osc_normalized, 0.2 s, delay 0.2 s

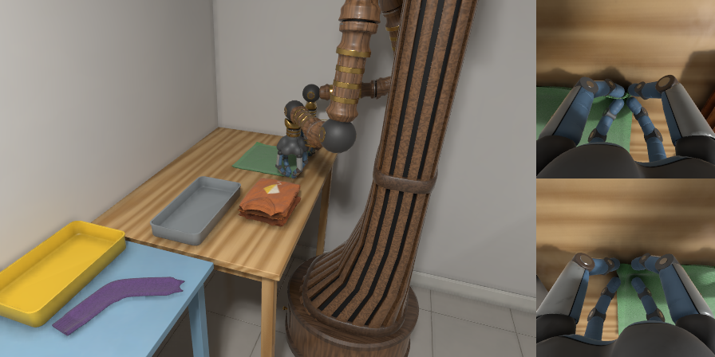R 325 -297 819, 1 1 -100, 71 70 1, 38, tips 0 -28 178, 28 0 178, 1 29 178, -27 0 178. L 328 -37 816, 0 0 -100, -70 71 0, 19, tips 0 20 173, 17 0 171, 0 -18 171, -16 0 171. Base. Camera -57 1404 1580, 28 -84 -47, -94 -33 2

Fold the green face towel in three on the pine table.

[0.001, 0.000, -0.006, 0.000, 0.000, 0.000, 0.83, 0.000, -0.007, 0.006, 0.015, 0.000, 0.010, 0.000, 0.011, 0.007, -0.012, 0.000, 0.010, 0.002, 0.000, -0.004, 0.000, 0.000, 0.000, 0.87, 0.000, -0.006, -0.001, -0.007, 0.000, -0.003, 0.001, 0.007, -0.004, 0.000, 0.000, 0.000, 0.000, 0.000, 0.000]
